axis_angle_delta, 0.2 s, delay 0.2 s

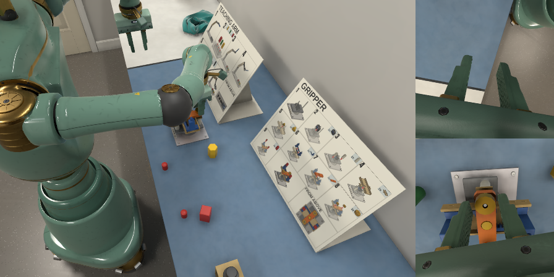R 523 -30 107, -1 0 -100, 16 -99 0, 34. L 373 174 259, 0 1 -100, -100 0 0, 33. Base. Camera 316 -755 847, 20 61 -77, 95 -31 0

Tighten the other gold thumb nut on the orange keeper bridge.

right position: -2.3 0.0 1.4; rotation: 0.01 0.00 1.00 48.1
left position: 0.0 0.0 0.0
base: 0.0 0.0 0.0
